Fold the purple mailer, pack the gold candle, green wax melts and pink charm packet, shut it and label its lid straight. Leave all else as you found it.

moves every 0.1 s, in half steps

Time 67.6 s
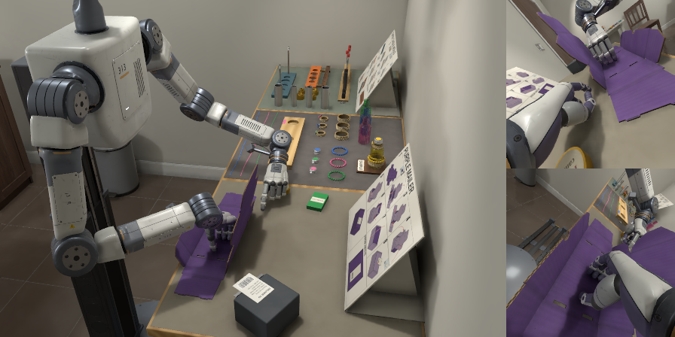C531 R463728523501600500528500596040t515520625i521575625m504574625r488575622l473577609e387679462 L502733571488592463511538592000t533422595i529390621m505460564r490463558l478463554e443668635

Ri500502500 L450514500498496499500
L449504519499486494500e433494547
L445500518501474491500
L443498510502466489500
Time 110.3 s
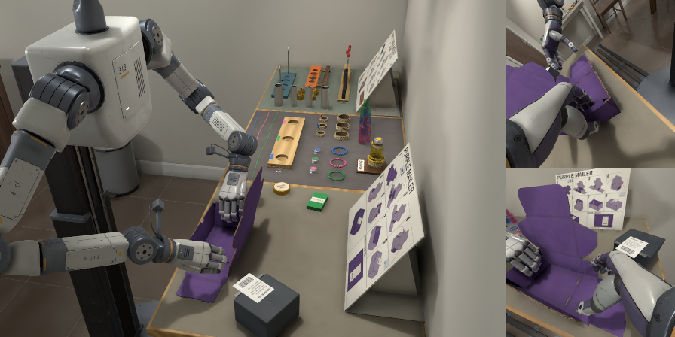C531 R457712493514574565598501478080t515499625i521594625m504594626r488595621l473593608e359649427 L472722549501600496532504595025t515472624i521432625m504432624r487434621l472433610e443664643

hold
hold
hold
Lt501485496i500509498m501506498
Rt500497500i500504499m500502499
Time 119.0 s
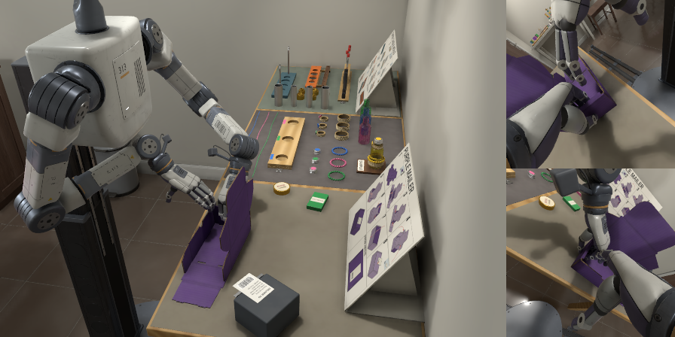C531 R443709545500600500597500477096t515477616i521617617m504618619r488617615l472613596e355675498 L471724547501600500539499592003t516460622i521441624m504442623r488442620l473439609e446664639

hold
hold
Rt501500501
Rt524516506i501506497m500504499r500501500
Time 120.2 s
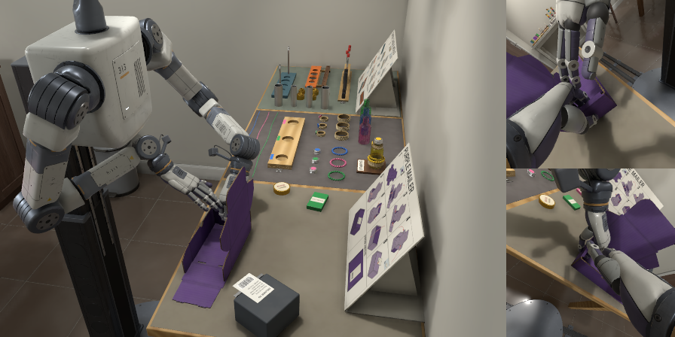C531 R442709545499600500597501477023t563599578i525631609m504644610r483640603l461620589e355674498 L471724547500600500539500592003t516460623i521441624m503442623r488443621l473439609e447664639

Rt484487516i503485510m501397494r505414509l508447515
Rt475482515i503481511m501407451r507401466l516419489
Rt475485509i502484509r505432440l516432460
Rt482495503l512470454
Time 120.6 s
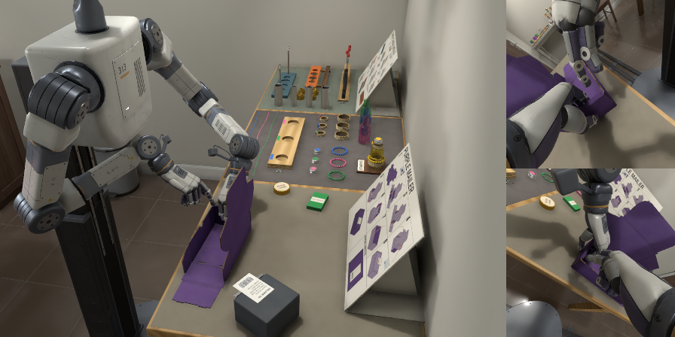C531 R443709545500600500597500478000t543585595i528612620m505540572r490536570l477536573e355675497 L471724547501600500539499592003t516460623i521441624m503442623r488443620l473439609e447664639

Rl505496474
Rt492495499m500501494l500500491 Lt498479491m501510495
R501500503t497495496r500501498l500502496 Lt498482492i499515494m501509495
R508502510500502500500t499491499l500502497 Lt498484493i499513495
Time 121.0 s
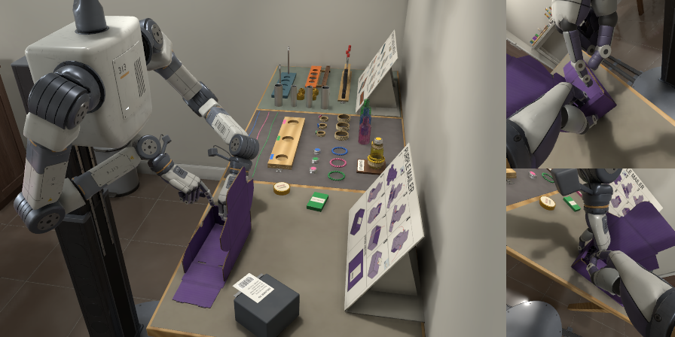C531 R443709545500600500597500478000t534582595i528610621m505540565r490538559l478537556e355675497 L471724547501600500539499592003t516460623i520441624m504442623r488443620l473439609e447664639

R515504517500504500500t499496499l500501498 Lt498486495i500512496m501508496
R515512517t499496499 Lt498487495m501507496r500501500
R511516512500502500500 Li500511496m501506497
R504516505 Lt498487495i500510496
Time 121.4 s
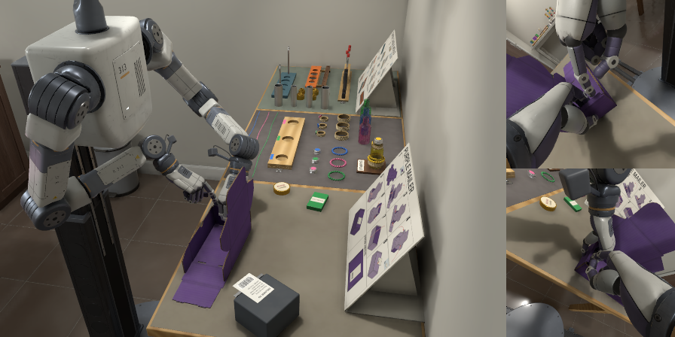C531 R446711548500600500597500476000t533578594i528610621m505540564r490538558l478538555e358675501 L471724547501600500539499592004t516461623i521441625m504442623r487443621l473439609e447665639

R502512501 Lt498488495
R500512500 Lt498488496
R500512500e506504492 Li499509497m500505498
R500516500i501499500
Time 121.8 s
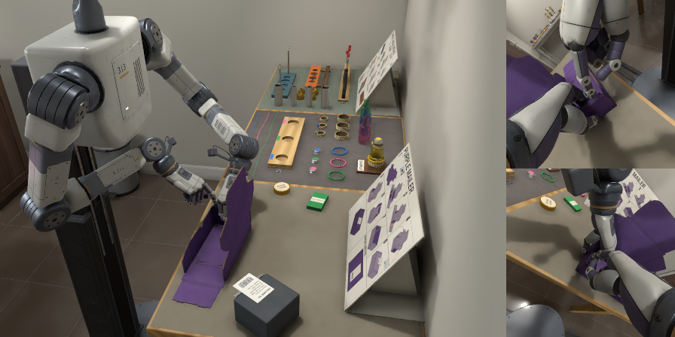C531 R446713549502600500597498475000t533578594i528611621m505540564r490538558l478538555e358675500 L471724547501600500539499592004t516461623i521441625m504442623r487443621l473439609e447664639

R500520500
R500522500i501498501 Lt499488496
R501524498i501497501
hold
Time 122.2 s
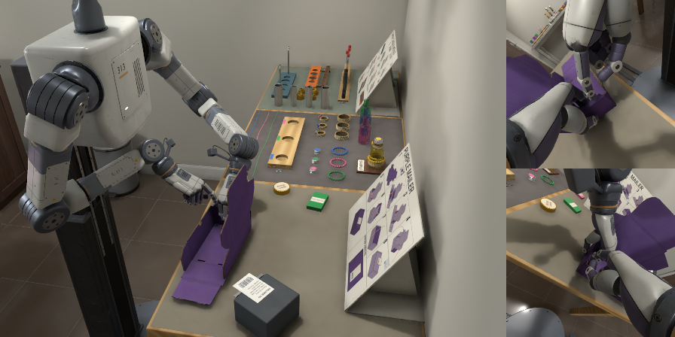C531 R446714549505600501597496475000t533578594i529613620m505540564r490538558l478538555e358676499 L471724547501600500539499592004t515461623i520442625m504442623r487443621l473439609e447664639

R501520496i501495502
Ri501495502
hold
hold
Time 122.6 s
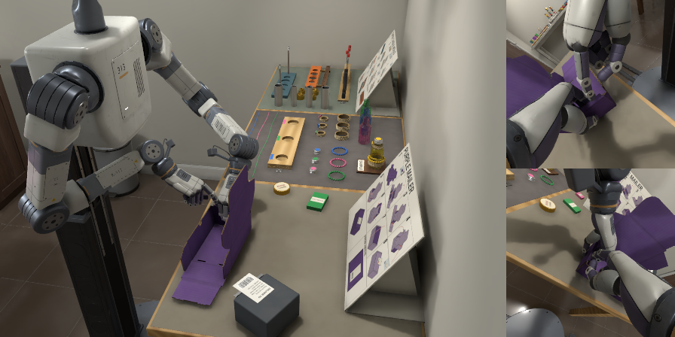C531 R446714549505600501597495475000t533578594i530614619m505540564r490538558l478538555e358676499 L471724547501600500539499592004t515461623i520442625m504443623r487443621l473439609e447665639

Ri500494503
hold
Ri500493503
R501514498i499491504 Lt500484494i500510496m500505497r501502499
R497494501i499490504 Lt500481492i500512495m500506496
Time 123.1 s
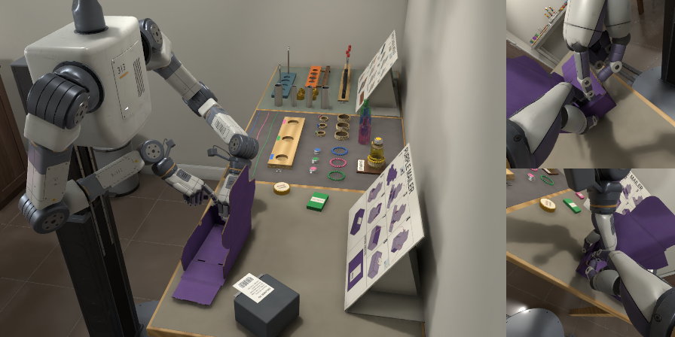C531 R446714549505600500597495475000t533578594i530614619m505540564r490538558l478538555e358676499 L471724547501600500539499592004t515461623i520442625m504443623r488443621l473439609e447665639

R495472504499498509500i499489504 Lt500480491m500507496
R494468508498498499500i500491503 Lt500480492i500513495
R493476510494498487500i500499500 Lm501508497
R492484509494500479500i500505498 Lr500502499
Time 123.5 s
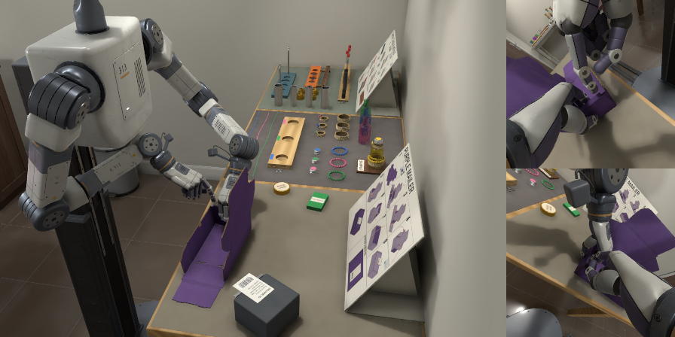C531 R445709550507600498597493476000t533578594i529604623m505540564r490538558l478538555e357675500 L471724547501600500539499592004t516461623i521442625m504442623r488443620l473439609e447665639

R493486507494500479500
R497492505496500488500i500504499
hold
Ri500501500
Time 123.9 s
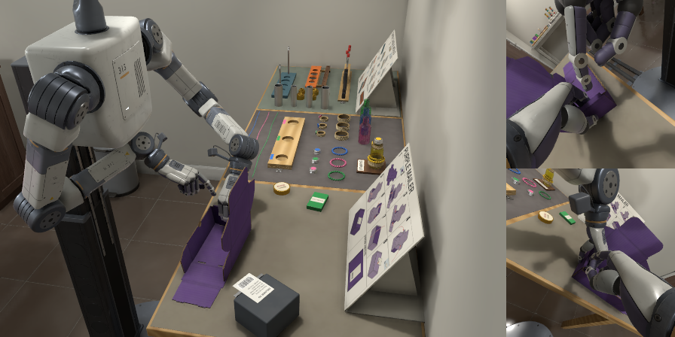C531 R444707551517598495596482477000t533578594i529610622m505540564r490538558l478538555e355674499 L471724547501600500539499592004t516461623i521442625m504443623r488443620l473439609e447665639

R500500500
Rt495496506i493496502m500499505r500499505l501499504
Rt493483517i493489503m501500506r500500506l501500505
Rt493480519i495488503m501500506r500500506l501500505
Rt493481516i500488503m500501507r500500506l500500505
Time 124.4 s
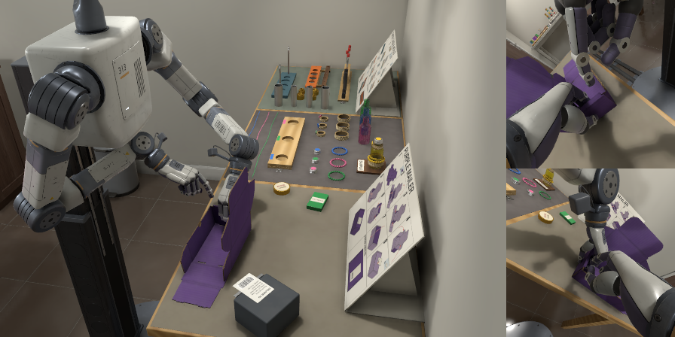C531 R444707551517598496596483477000t528569604i523603624m506540569r490538563l478537559e355674499 L471724547501600500539499592004t516461623i521442625m504443623r488443620l473439609e447665639

Rt492482511i501488502m500501507r500501506l500500505 Lt500481492m500508495
Rt492484507i500488501m500502507r500501506l499501506
Rt494486505i499488501m500502507r500501507l500501506
Rt496490503i499490501m500502507r500502507l500501506
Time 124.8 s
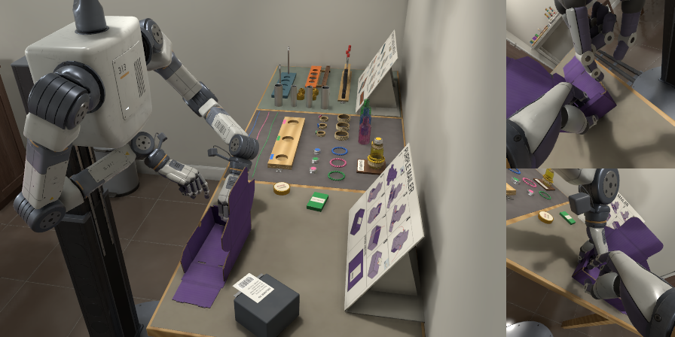C531 R444707551517598496596483477004t518545619i523586626m506542578r490538571l478538566e355674499 L471724547501600500539499592003t516461623i521442625m503443623r488443620l473439609e447665639

Ri500492501m499503507r499502507l500502506
Rt499497501i500491500m499503507r499502507l499502506
Rt499496502i500490500m500503506r499503507l499503506
Rt499495503i499491499m500502505r500503507l499503506
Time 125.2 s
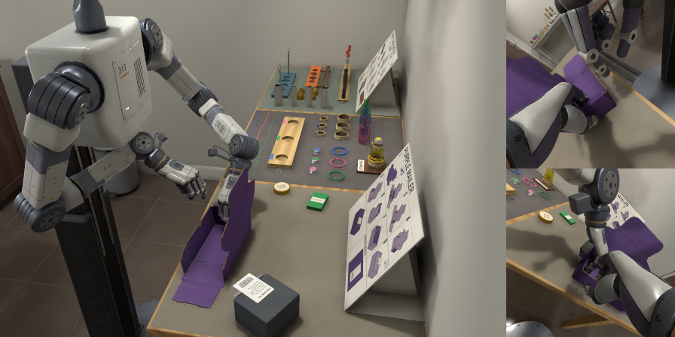C531 R444707551517598496596483477006t516539622i522575627m505545587r489541581l477540574e355674499 L471724547501600500539499592003t516461623i521442625m503443623r488443620l473439609e447665639

Rt499495503i499491499m500501504r500503506l499503505
R502502501499500497500i499491499m500500504r500502505l499502504
R508506498497500486500i499492499m500500503r500501504l499501503
R514510497495500475500i500493499m500500503r500500504l500500503
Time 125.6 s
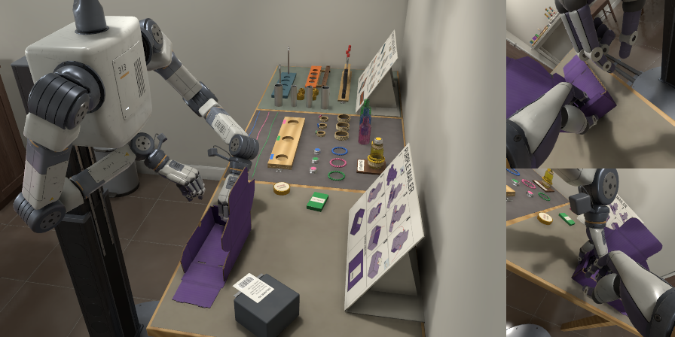C531 R445707551521598495595478477006t515534625i521563626m505546592r489544588l476542579e355675497 L471724547501600500539499592003t516461623i521442625m503443623r488443620l473439609e447665639

R517514497494500469500m500500503r500500503
R518514495493500467500i500498500m500500503r500500503l499500503
R519516496493500467500m500500503r500500503l499500503e524512471
R519514496492500468500m500500503r500500503l499501503 Lm501509495
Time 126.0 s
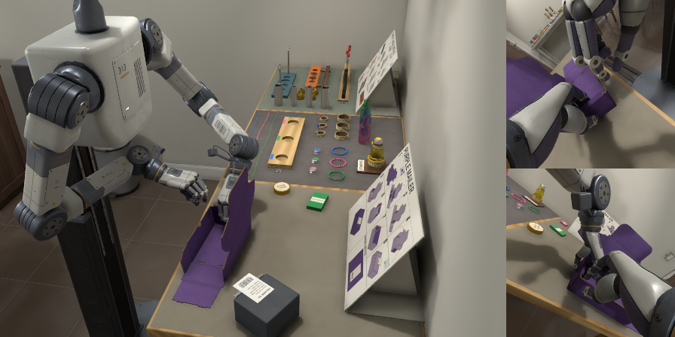C531 R449709550540591490588459478004t515534625i521560626m505546596r489544591l477542582e358677492 L471724547501600500539499592003t516461623i521442625m503443623r488443620l473439609e447665639

R519514496492500468500m500500503r500500503l499501503
R519514496494500469500m500500503r500500503l499501503
R518512495496500481500m500500503r500500503l499501503
R518506495m500500503r500500503l499501503
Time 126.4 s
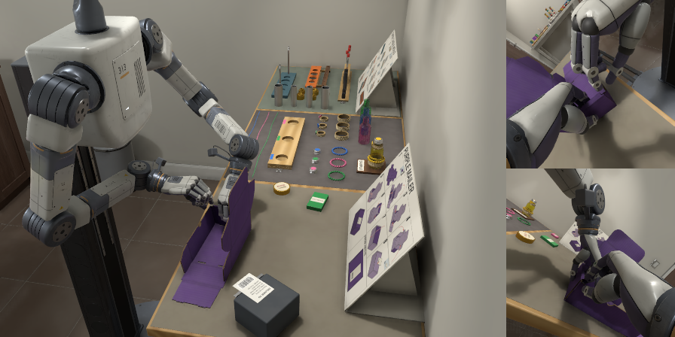C531 R454712548560579486576438481004t515534625i521560626m505546600r489544596l478542586e364679489 L471724547501600500539499592003t516461623i521442625m504443622r488443620l473439609e447665639

R516504494m500500503r500501503l499501503
R516502494m500501504r500501503l499501503
R512502496r500501504l498501503
Rt500501499m500501504l498500503
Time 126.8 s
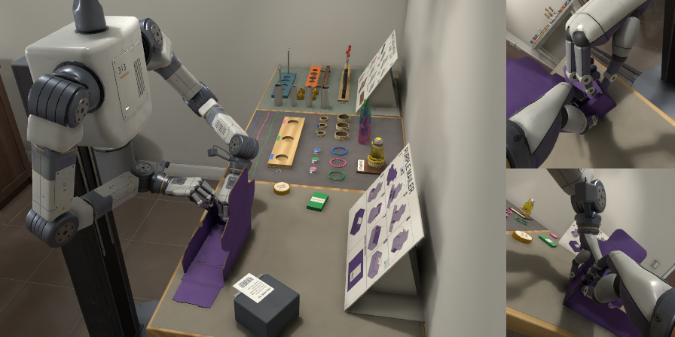C531 R457712547560579485576438481004t515534625i521559626m505547605r489545600l477544589e365679488 L471724547501600500539499592003t516461623i521442625m504443622r488443620l473439609e447665639

Rt500502499m500501503r500501503l498500503
Rt500502499m500501503r500501503
Rm500501503l498500502 Lt500482493
R500502500t500501500m500501503r500501503l498500502 Lt500483494i500512496m501508496
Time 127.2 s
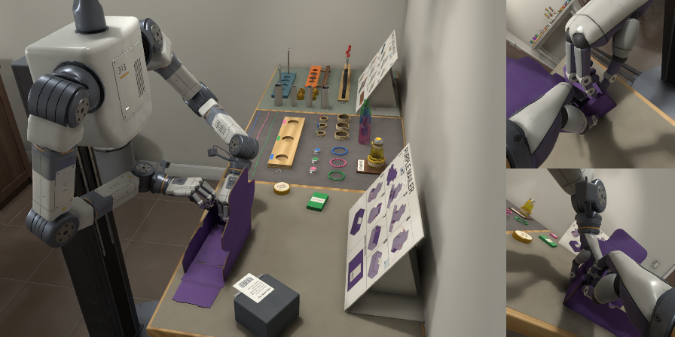C531 R457713547560579485576438481004t515534624i521559626m505548609r489546604l476545593e366679489 L471724547501600500539499592003t516461623i521442625m504443622r488444620l473439609e447665639

R500506500t500500501m500501503r500501503l498500502 Lt499484494i500511496
R500510500t500501501m500501503l498500502
R502512501r500501503l498500502 Lm500507497r500501499
R502512501t500500501m499501503r500501503
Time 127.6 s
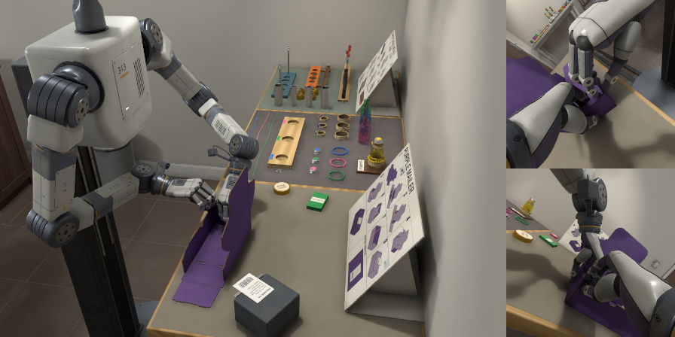C531 R457714548561578486576438481005t515535625i521561626m505549613r489547608l474547596e366679489 L471724547501600500539499592004t516461623i521442625m504443623r488443620l473439609e447665639

R500516500t499497501i500499499r500502503l498500502 Lt500485494i499510496
R503520499t499495500i500497499m500501503r500502503
R503524499t499497500i500495498m500502503r500502503l498500502 Lr499500500
R504526498t500501499i500497499l498500502
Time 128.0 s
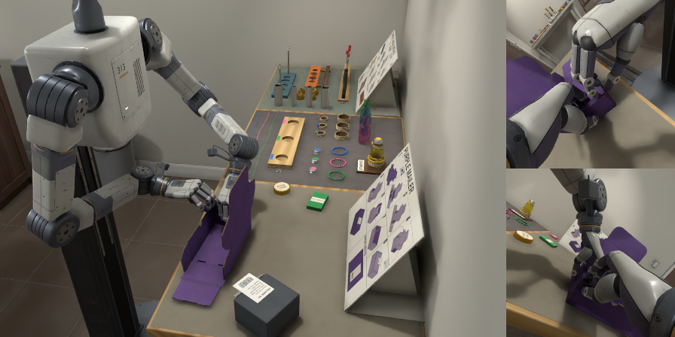C531 R457714548562577486575437481011t514531625i521564626m505551616r489550612l473548599e366679489 L471724547501600500539499592004t516461623i521442625m504443623r487443620l473439609e447664639

R505528496m500502503r499502503
R505528496t501505498l498500502 Lm501506497r501499501
Rt502505498m500501502r499502502l498501502
R508524496t502505498m500501502r500502502
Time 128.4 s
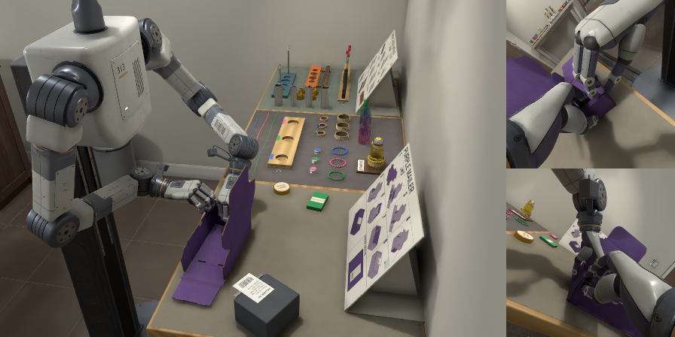C531 R456715548562577486574436481010t515534624i521566626m505553619r488552614l472549601e366679489 L471724547501600501539499592004t516461623i521442625m504443623r488442621l473439609e447664639

Rt502503499i500495500m499501502l498501502
Rt501502500r501502502
Rm499500502r500502502l498501501
Rt500504500l498501501
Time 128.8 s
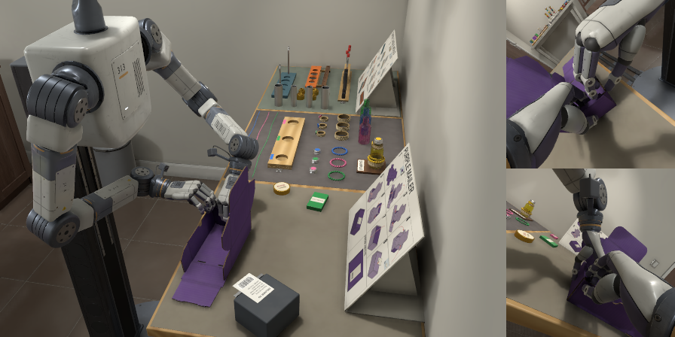C531 R456715548562577486575436481011t516535624i521568627m504555621r489554617l470550603e366679489 L471724547501600501539499592004t516461623i521441625m504442623r488442621l473439609e447665639

hold
R509520497496500507500t499497501i500494499m501503503r500502502l501501501
R509518497486500510500t499494501m501503503l501501501
R511514495477500513500t499492501m501504503l501501501
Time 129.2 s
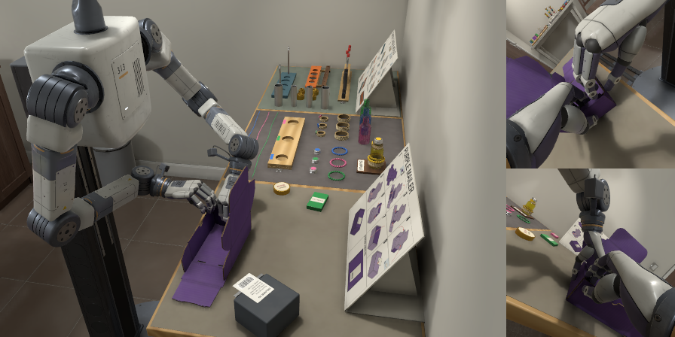C531 R456715548561577481576437485015t515533625i521568626m504558625r488557619l470552605e366679489 L471724547501600501539499592004t516461623i521441625m504442623r488442621l473439609e447665639

R511514495473502516500t500497500r499501502l501501501
R509512497471502514500t500501500m500501500r499501502l501502501
R508512496471500514500t501504499i500498500m500499500r499502502l501502501
R506512494475500512500r500501501l501502501
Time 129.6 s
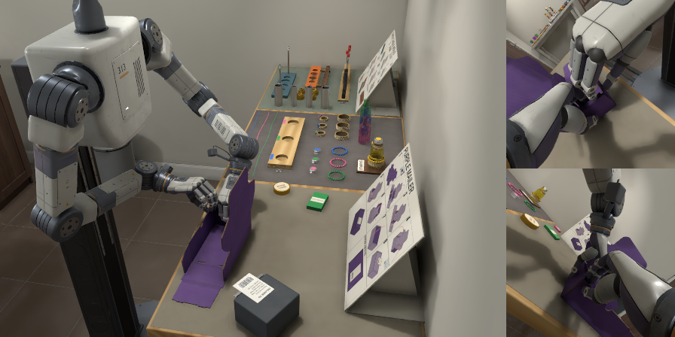C531 R457715548555576466580440497015t515533625i520567626m504559626r487558621l471554606e367679494 L471724547501600500539499592004t516460623i521441625m504442623r488442621l473439609e447665639

R507516493484500509500m500499500l501502501
R506518494t500501500l501502501 Lt500487495r500501500
R506520492l501502501
R506522492t500502500l501502501
